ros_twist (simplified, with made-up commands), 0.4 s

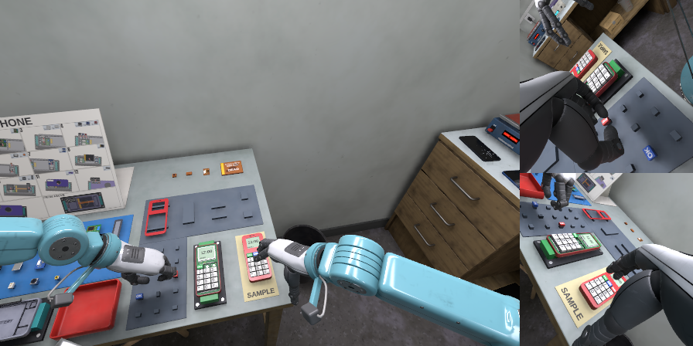R 348 51 908, -11 14 -98, 57 82 6, 96, tips 15 -12 123, 21 106 124, 4 106 125. L 281 317 871, 2 7 -100, -45 89 5, 7, tips 18 -31 107, 18 -63 108, 7 -43 74. Base. Camera 119 22 1455, 68 19 -71, 27 -96 0

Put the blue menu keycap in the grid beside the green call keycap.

right_twist: {linear: {x: 0.000, y: 0.000, z: 0.000}, angular: {x: 0.00, y: 0.00, z: 0.00}}
right_gripper: {position: 0.096}
right_thumb: {thumb_x: 0.000, thumb_y: 0.000, thumb_z: 0.000}
right_index: {index_x: 0.000, index_y: 0.000, index_z: 0.000}
right_middle: {middle_x: 0.000, middle_y: 0.000, middle_z: 0.000}
left_twist: {linear: {x: -0.060, y: 0.077, z: -0.029}, angular: {x: -0.15, y: 0.03, z: -0.03}}
left_gripper: {position: 0.007}
left_thumb: {thumb_x: 0.000, thumb_y: 0.000, thumb_z: 0.000}
left_index: {index_x: 0.000, index_y: 0.000, index_z: 0.000}
left_middle: {middle_x: 0.000, middle_y: 0.000, middle_z: 0.000}
cmd_vel: {linear: {x: 0.000, y: 0.000}, angular: {z: 0.000}}
